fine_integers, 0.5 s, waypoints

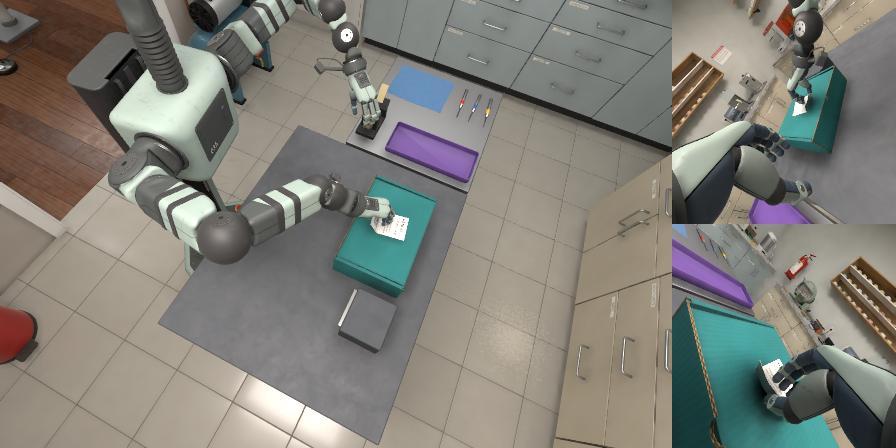R 589 -30 112, 23 10 -97, 90 35 25, 15, tips 13 24 104, 18 51 105, 4 51 105, -10 47 102. L 457 206 212, 13 -12 -98, -73 66 -18, 47, tips 13 -10 105, 18 -69 105, 3 -70 105, -11 -70 102. Base. Camera 562 -491 929, -9 44 -89, 95 30 5
58869,-3049,11226,16821,24698,3270,1469,1258,2365,10353,1803,5083,10458,384,5105,10492,-978,4736,10164,45749,20593,21200,-12417,27922,-2484,4691,1271,-977,10455,1786,-6905,10516,347,-6952,10545,-1076,-6976,10236,0,0,0

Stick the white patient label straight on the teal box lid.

59198,-2930,10571,17953,26330,-833,3601,1251,1071,10449,1804,5854,10540,382,5938,10513,-1046,5867,10181,45762,20604,21218,-12412,27918,-2479,4710,1250,-975,10454,1781,-6893,10516,346,-6996,10487,-1073,-6994,10238,-6,-10,3
